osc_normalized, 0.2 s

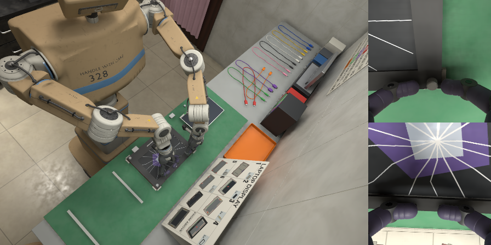R 522 -26 19, 47 0 -88, -1 100 -1, 21, tips 0 -22 127, 0 16 127. L 523 125 20, 14 0 -99, 0 100 0, 24, tips 0 21 130, 0 -20 130. Base. Camera 608 -354 1012, -19 48 -85, 73 65 21

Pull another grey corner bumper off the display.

[0.000, 0.000, 0.000, 0.000, 0.000, 0.000, 0.51, 0.000, -0.049, 0.018, 0.000, 0.086, 0.030, -0.005, 0.006, -0.005, 0.000, 0.000, 0.000, 0.62, 0.000, 0.000, 0.000, 0.000, 0.000, 0.000, 0.000, 0.000, 0.000]
